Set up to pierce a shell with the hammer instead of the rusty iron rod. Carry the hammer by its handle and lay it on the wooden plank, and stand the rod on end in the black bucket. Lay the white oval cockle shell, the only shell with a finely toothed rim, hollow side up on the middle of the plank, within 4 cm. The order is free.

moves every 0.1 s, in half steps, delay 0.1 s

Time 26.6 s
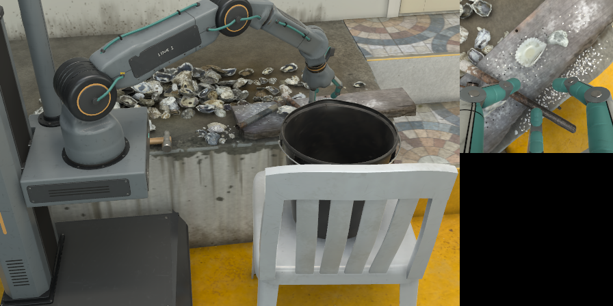C536 R567747668521591535552520417050t500467647i529517646m472517646e495651610

R498504478472428480500
R498504478472428480500
R498502478471428482500
R498504478471428482500
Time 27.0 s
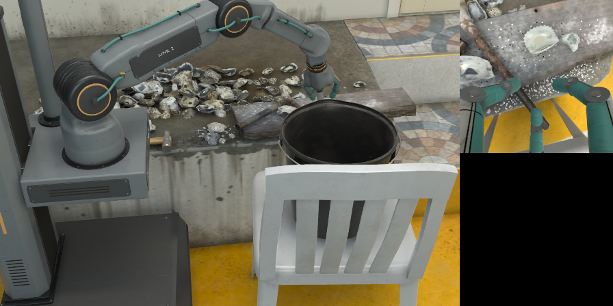C536 R567748664519594528584499445050t500467647i529517646m472517646e495652611

R498504478471428484500
R498504478473426486500
R498504478473426488500
R498504478473426488500
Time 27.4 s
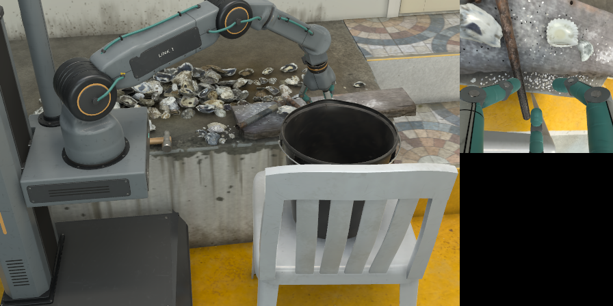C536 R566749661518596520598485487050t500467647i529517646m472517646e495653611

R498504478473428490500
R498502480475432492500
R498502482480444494500
R497500486484456497500
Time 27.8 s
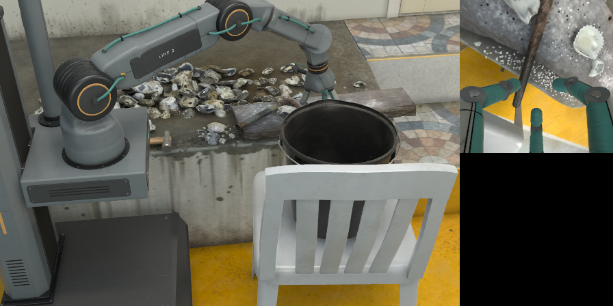C536 R566750657517598513593480530050t500467647i529517646m472517646e495654612

R499500492490474497500
R498498496
hold
hold
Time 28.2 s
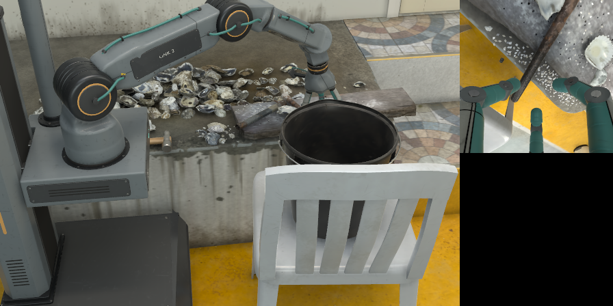C536 R566751655516598510587481545050t500467647i529517646m472517646e495655612

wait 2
R498516500
R498536500502498500500
R498552500
R500554498
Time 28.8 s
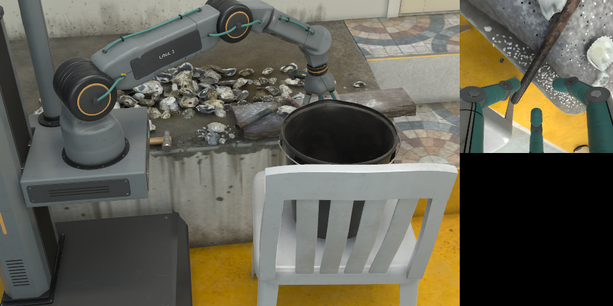C536 R566753656516598510587481545050t500467647i529517646m472517646e496657612

R500552498
R500544498
R498528500
R498512500
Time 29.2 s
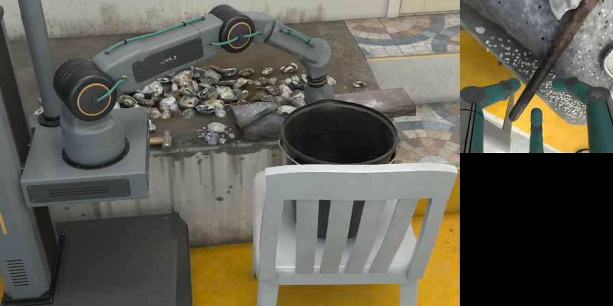C536 R566763656516598510587481546050t500467647i529517646m472517646e497664612

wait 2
R500498498
hold
Rt500505500i496497500m504498500
hold
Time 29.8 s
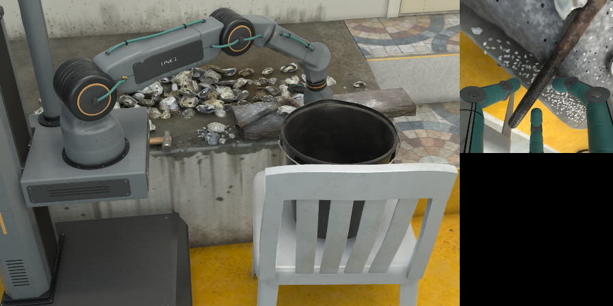C536 R566765656516598510587481546050t500467647i529517646m472517646e497665613

Rt500505500m504498500
Rt500505500i496498500m504498500
Rt500505500i496498500m504498500
Rt500505500i496498500m504498500
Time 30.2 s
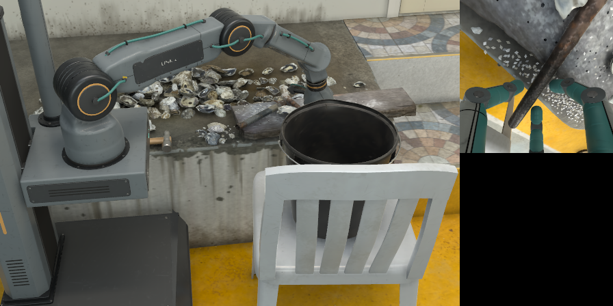C536 R566765656516598510587481546040t500473647i525514646m476514646e497665613

Rt500505500i496498500m504497500
Rt500505500i496498500m504497500
Rt500501500i496498500m504497500
Rt500499500i496497500m504498500
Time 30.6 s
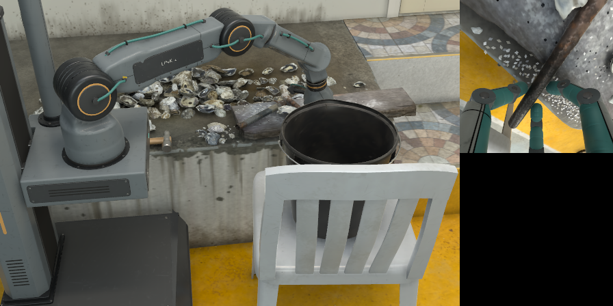C536 R566765656516598510587481546029t500478647i520512647m480511646e497665613

Ri496497500m504498500
Ri496497500m504497500
Ri495497500m504497500
Ri495497500m505497500
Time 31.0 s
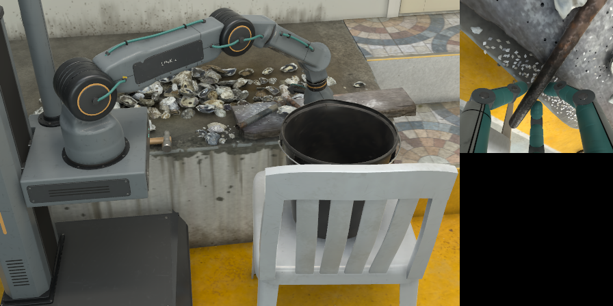C536 R566765656516598511587481546024t500477647i516510647m484510647e497665613

Ri495497500m505497500
Ri494496499m505496499
Ri494496499m501499499
Ri494495499
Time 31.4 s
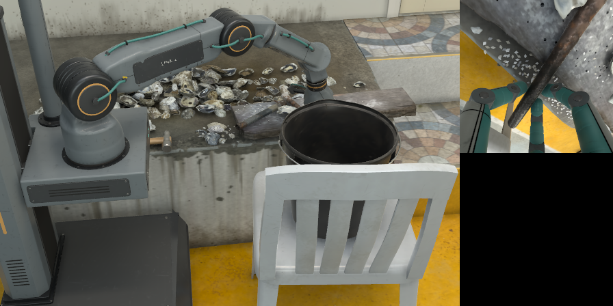C536 R566765656516598511587481546019t500477647i512508648m488508648e497665613

Ri494495499
Rt500502499m501499499
Rt500512495i485490490m514491492
Rt500523489i474483478m526484482
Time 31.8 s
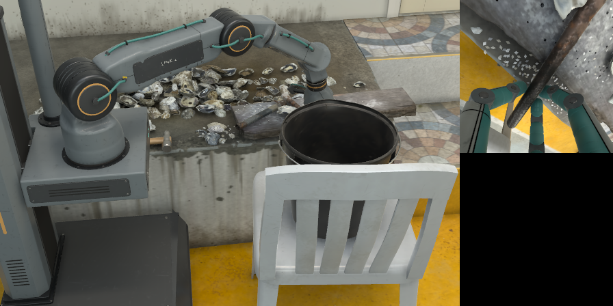C536 R566765656516598511587481546016t500476647i508506649m488508647e497665613

Rt500530483i468479468m531481473
Ri471480471m527483476
R504486498t500529483i472481472m528483475
R510472497i471481471
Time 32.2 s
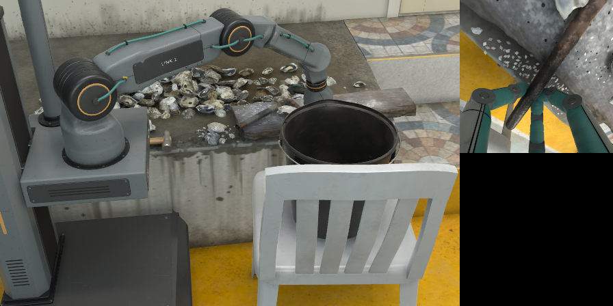C536 R566765656516598510587481546007t500479646i504504646m494505644e497666613

R519454494t500527484
R523438490
R521420488t500527485
R515402489500500498500
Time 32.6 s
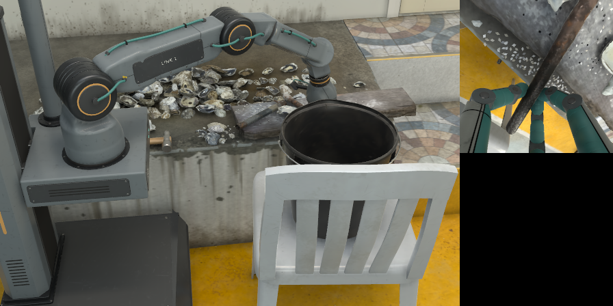C536 R568759655516598511587481546006t500480645i504504646m495505644e497664612

R509388491
R505382490502500496500m526483476
R503380488
R503378488502500496500
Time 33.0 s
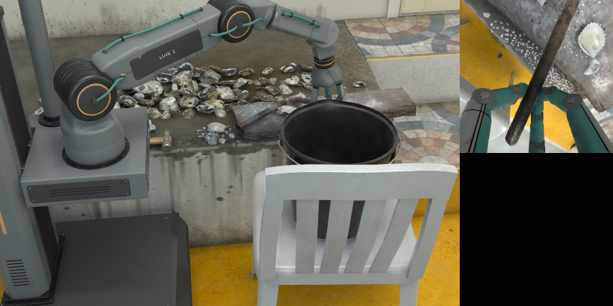C536 R571743654518598511587479546005t500480645i505504646m496504643e496653610

R503380488502500498500
R503380488502500498500t500518489m526491479
R503382488502500498500i471485473
R503380490502500496500t500491504i500501502m499507505
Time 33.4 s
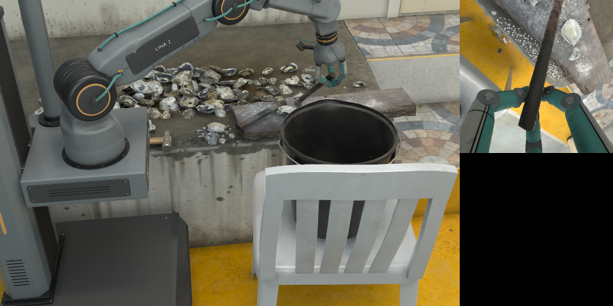C536 R572723652520597512586477545000t500488643i504501644m495497641e493640607

R503388490502500496500
R501402490m500506505
R501430492t500498501m502503502
R501460494t500512495i483491489m514494491
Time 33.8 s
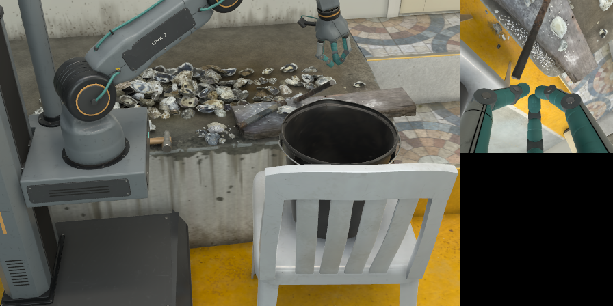C536 R573704650522597513586475545007t500480646i506503647m493502646e491632604

Rt500505500i497499499m504500499
Rt500503501m503501500
Rt500500502
Rt500503501
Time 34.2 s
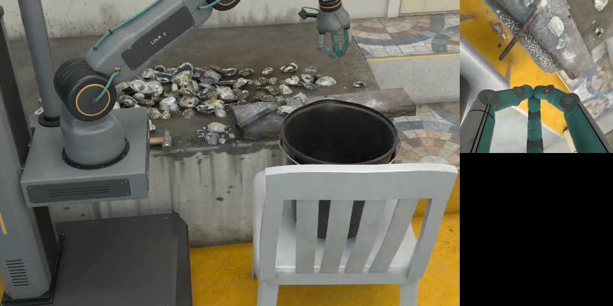C536 R573699650522597513586475545002t500485646i506501647m493501647e490631604

Rt500504500
Rt500505500i497500499
Rt500505500
Rt500505500
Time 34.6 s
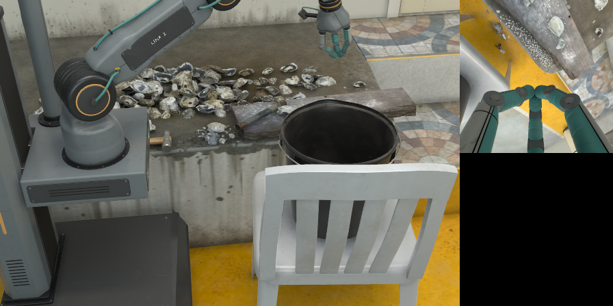C536 R573699650522597513586475545001t500489647i506502648m493502648e491631604

Rt500506500
Rt500504498i492496496m508496496
Rt500504498
Ri493496496m507496496
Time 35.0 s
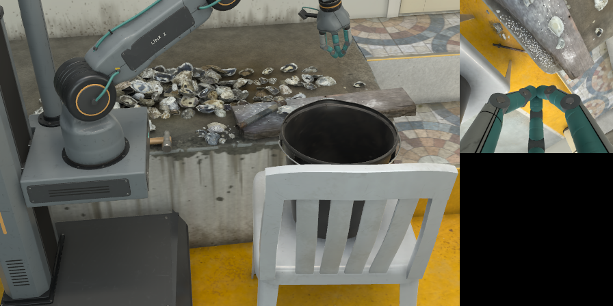C536 R573700650522597513586475545000t500492648i506504648m494504648e491631604

Rt500505498i493496496
hold
hold
hold
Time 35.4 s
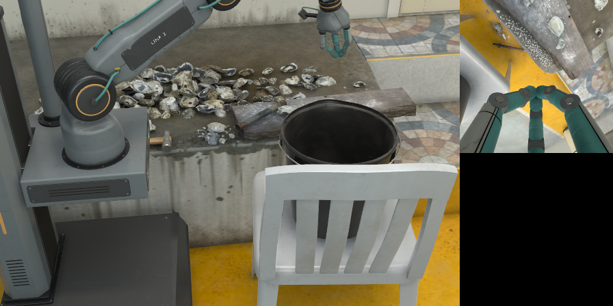C536 R573700650522597513586475545000t500492647i506503648m494503648e491631604

hold
Ri494496496
Rm506496496
Ri497498498m503498498
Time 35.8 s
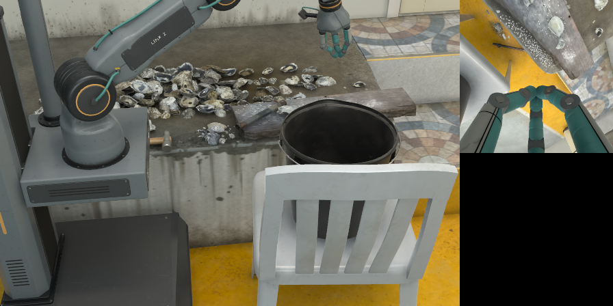C536 R573700650522597513586475545000t500492647i506503648m494503648e491631604

Rt500512497i496498499m501499500
Rt500523494i500502502m499500502
Rt500533488i509508507m489505507
Rt500535483i510508506m487504507
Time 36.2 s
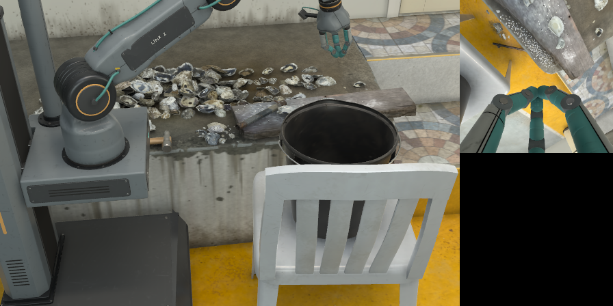C536 R573699650522597513586475545000t500497648i507507650m492506650e491631604

Rt500526485i504501503m495498503
Rm502498500
Rm504498499
Rt500494504i496497495m506497494
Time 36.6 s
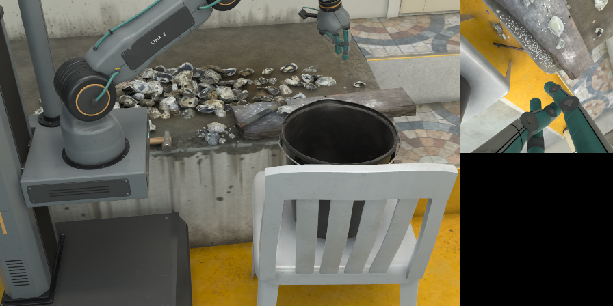C536 R573700650522597513586475545029t500529633i515513655m483508655e491631604

Rt500487508i497495481m504498480
Rt500479511i502497462m502500462
Rt500476511i505499461m495504463
Rt500481509i507504471m493506475
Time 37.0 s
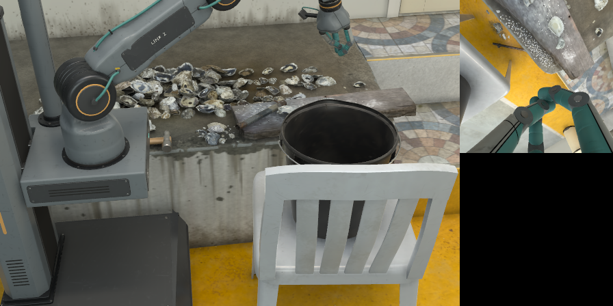C536 R573700650522597513586475545011t500521638i509505638m491503637e491631604

Rt500484508i501504487
Rt500494502i503503495m497503494
hold
R490500495500498500500m499500497
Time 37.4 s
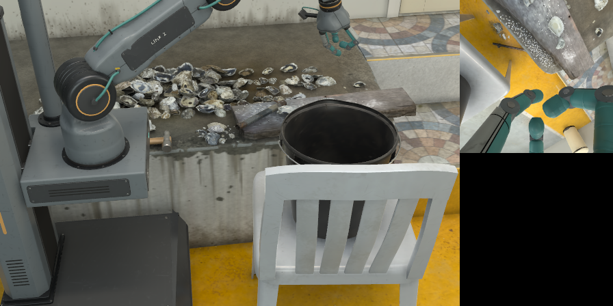C536 R573699650522597513586475545009t500502646i515509611m485509611e491631604

R469508487498494502500
R442518479496488502500m500500499
R412528468492482503500
R393536463490476505500
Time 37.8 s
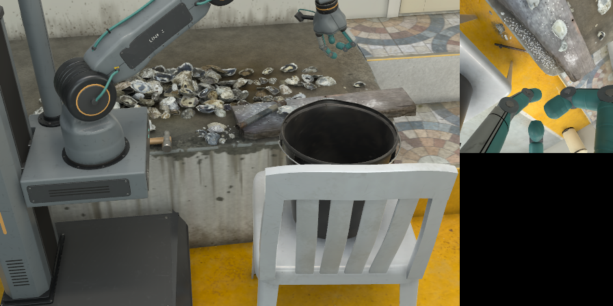C536 R569701648521597513584476548009t500500647i516510609m484509608e488626603

R381542458489474507500
R375544457489472507500
R373544457489472507500
R373544457489472509500
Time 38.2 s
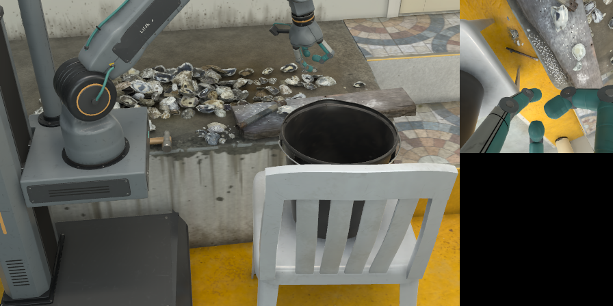C536 R550708642516598510577481561009t500500647i517510609m484510608e479612600

R375544455491472509500
R375544455491474509500
R375544457491472509500
R375544457491472509500
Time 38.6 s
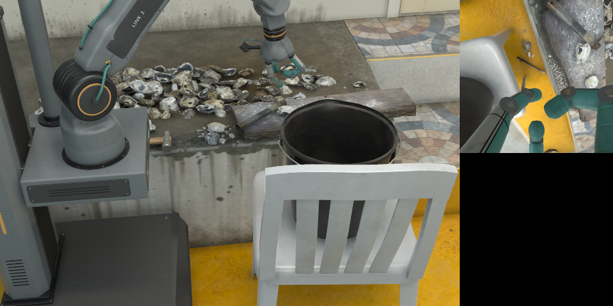C536 R529716635511599507566487574009t500500647i517510609m484510608e471604597

R377544457491472509500
R377544457491474509500
R381544458493474509500
R391540461493476509500
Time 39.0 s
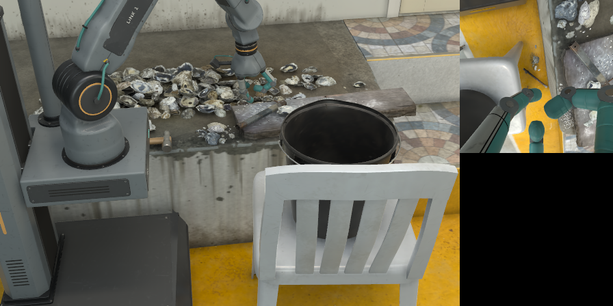C536 R508724627506600503554494584009t500500647i517510609m484510608e465599597

R410532468495480508500
R436522476497486506500
R463512487498492504500
hold
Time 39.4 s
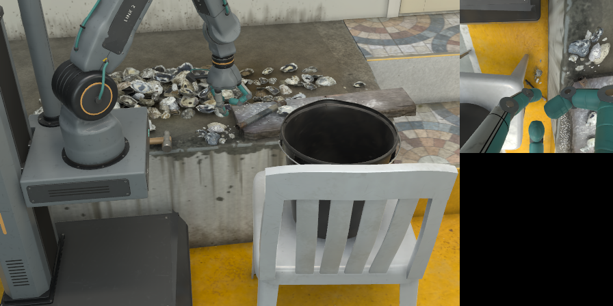C536 R491730622501600500543499590009t500500647i517510609m484510608e462598599

R496500498
hold
hold
hold
R500506498e500506498
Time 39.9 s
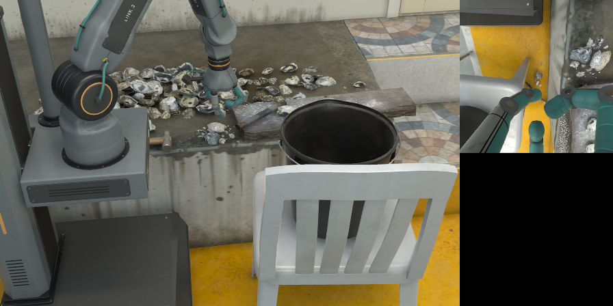C536 R489731621500600500542500591009t500500647i517510609m484510608e461598599

R500516498e500516498
R500528498e500530498
R500538500e500540498
R500548500e502550500
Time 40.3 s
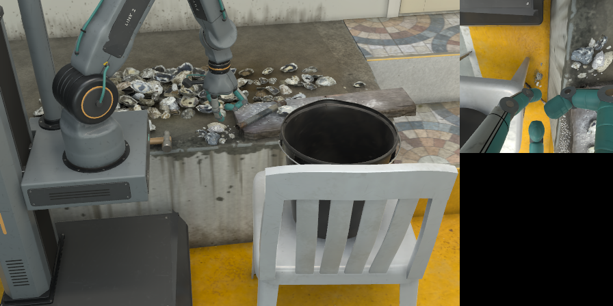C536 R489734621500600500542500591009t500500647i517510609m484510608e461600599

R500560500e506558504
R500564500e508560505
R500560498e504558502
R500556498e502556500
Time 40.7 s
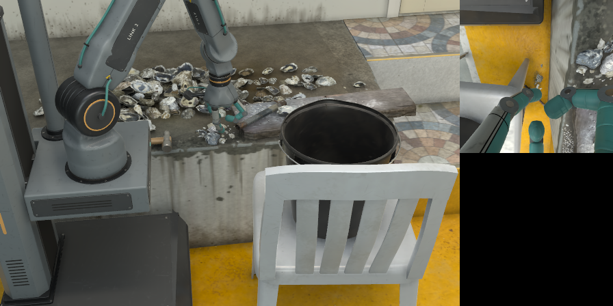C536 R490745621500600500542500591009t500500647i517510609m484510608e462610600

R500550498e498552498
R500550500e500552498
R498552500e500552500
R498552500e500552500
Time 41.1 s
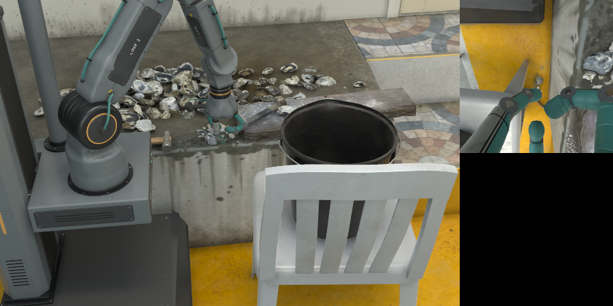C536 R490754621500600500542500591009t500500647i517510609m484510608e462619600

R500550498e500552498
R500550498e500552498
R500548500e500552498
R500552500e500552500
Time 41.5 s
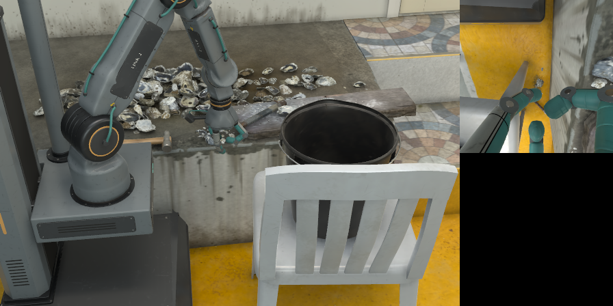C536 R489763621500600500542500591009t500500647i517510609m484510608e462628600

R500552500e500554500
R500554498e500554500
R500552498e500554498
R500550498e500552498
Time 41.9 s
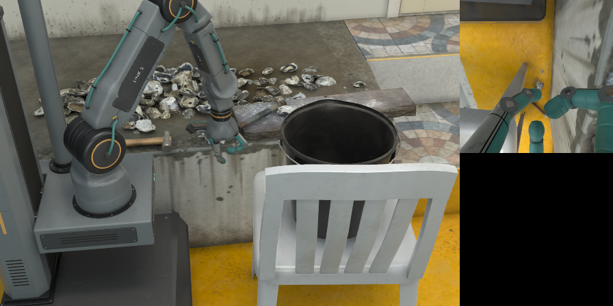C536 R489772621500600500542500591009t500500647i517510609m484510608e462637600

R500548500e498550498
R500552500e500552500
R500552500e500554500
R500554500e500554500
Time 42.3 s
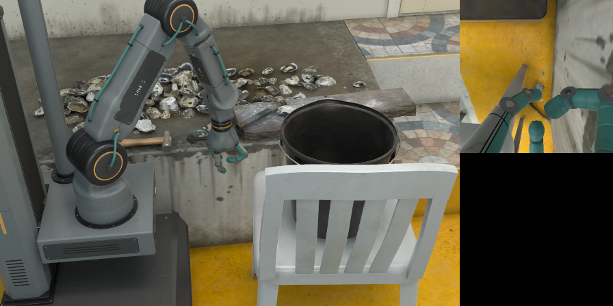C536 R490781621500600500542500591009t500500647i517510609m484510608e462646600

R500550500e498552498
R500544500e494548496
R500534500e493540493
R500524498e495528494
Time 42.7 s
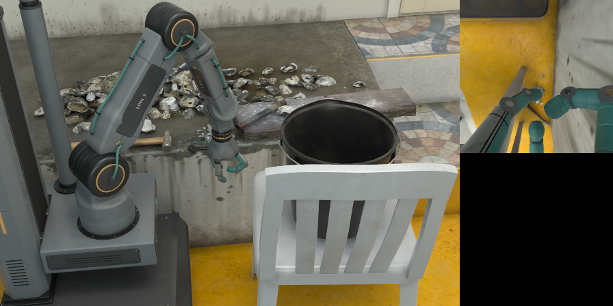C536 R490789621500600500542500591009t500500647i517510609m484510608e462655600

hold
hold
hold
R500502500
R508514503
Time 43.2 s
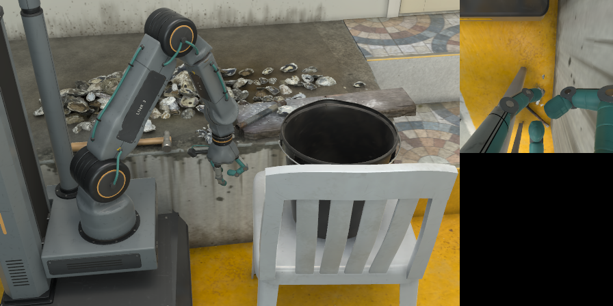C536 R490792621500600500542500591009t500500647i517510609m484510608e461659599

R518528506
R529544509
R537556511
R543562512
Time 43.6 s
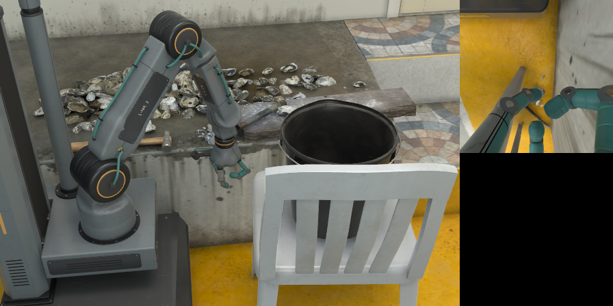C536 R492795622500600500542500591009t500500647i517510609m484510608e465662601

R543566512500500498500
R543566512
R543566512
R543564512500500496500
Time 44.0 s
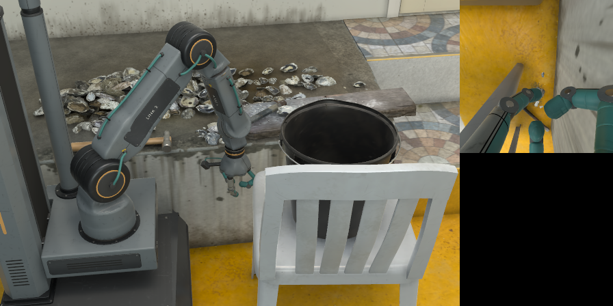C536 R499807624500600499542500591009t500500647i517510609m484510608e474672605

R545564510
R545562508501500494500
R546560506501500494500
R544558504499500492500
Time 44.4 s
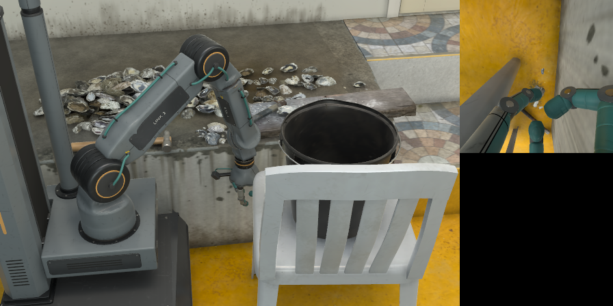C536 R507818626502600499542500591009t500500647i517510609m484510608e481682609

R544558502499500490500
R544556500497500490500
R544554500497500488500
R544554500497500488500
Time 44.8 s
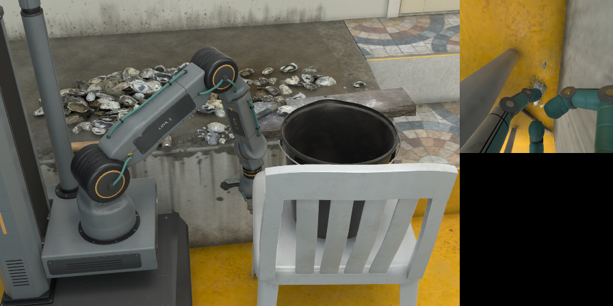C536 R515828626506600498542499591009t500500647i517510609m484510608e486692611

R544554500497500488500
R544554500497500488500
R546552502497500488500
R546550500497500488500
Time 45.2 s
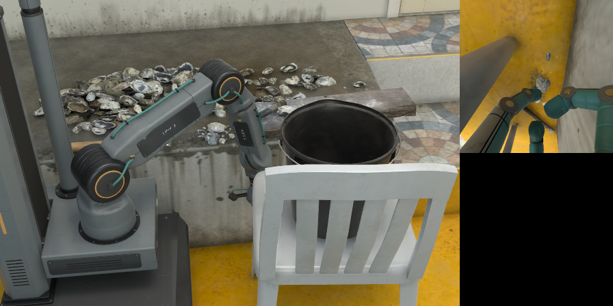C536 R522838626513599496542498591009t500500647i517510609m484510608e490702613

R546550500497500488500
R546548498497498488500
R546546498497498486500
R548544498495496486500
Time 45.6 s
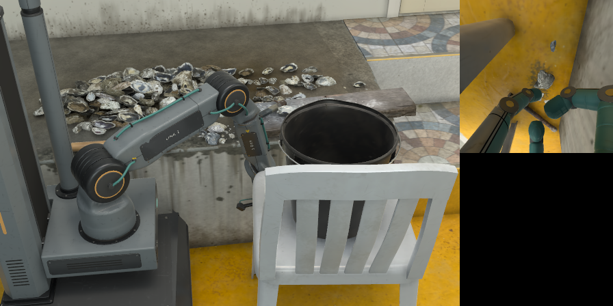C536 R530847626519598494541497591009t500500647i517510609m484510608e493712613

R549542496495496484500
R549538494493496483500
R547534494494496481500
R547530494494494481500
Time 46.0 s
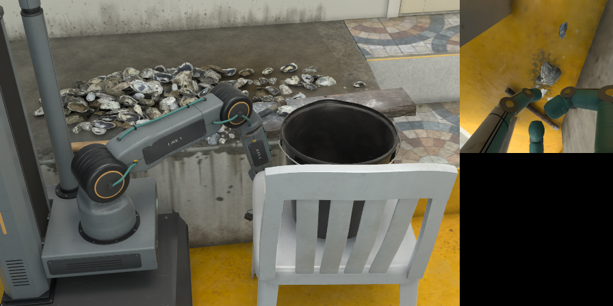C536 R538854625528596492539497592009t500500647i517510609m484510608e495721614

R547530494492494479500
R547528494492494479500
R545526494490492479500
R541524491488488481500
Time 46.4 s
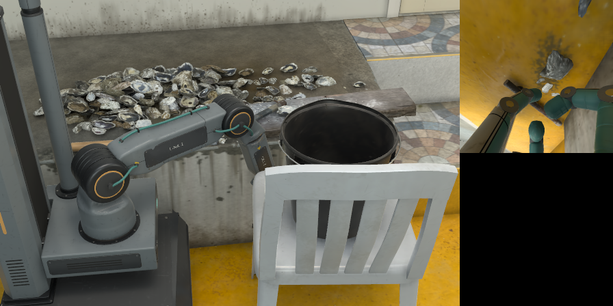C536 R546860624538592489536497593009t500500647i517510609m484510608e496730614

R539522489483482485500
R535518487479474488500
R531516485473470490500
R525514484470466493500
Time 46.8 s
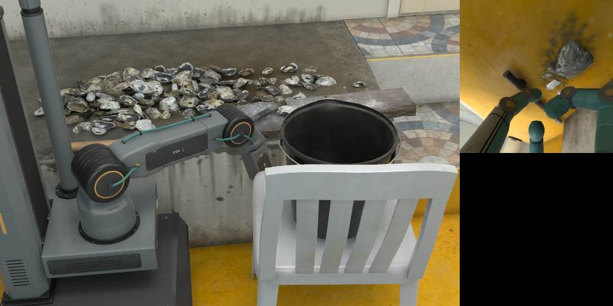C536 R553864622548587485527502596009t500500647i517510609m484510608e496738614

R521512486468464495500
R517508485468464499500
R515506487468464501500
R513506487468466501500
